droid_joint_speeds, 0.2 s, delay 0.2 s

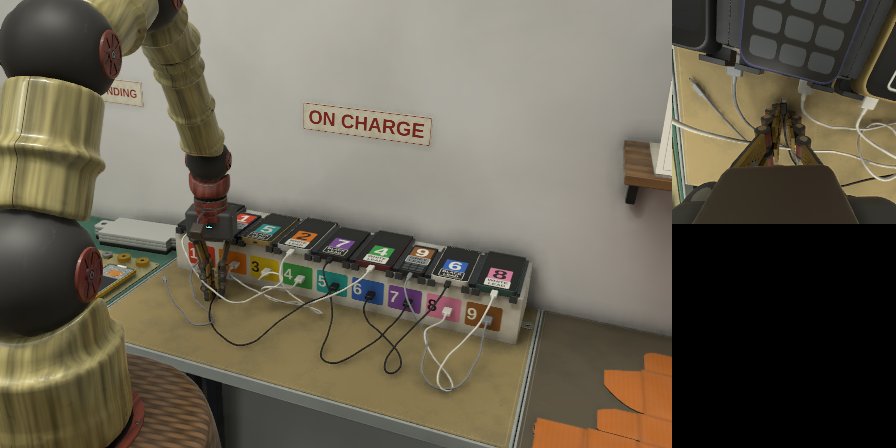R joints -7 31 37 78 0 34 -1, 637 79 19, 0 0 -100, 13 -99 0, 10. Torso joints 268. Base. Camera -448 -409 682, 89 20 -40, 23 -97 3

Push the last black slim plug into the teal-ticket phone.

[0.02, -0.23, -0.07, 0.10, -0.01, 0.16, 0.25, 1.00, 0.000, 0.000, 0.000, 0.00]
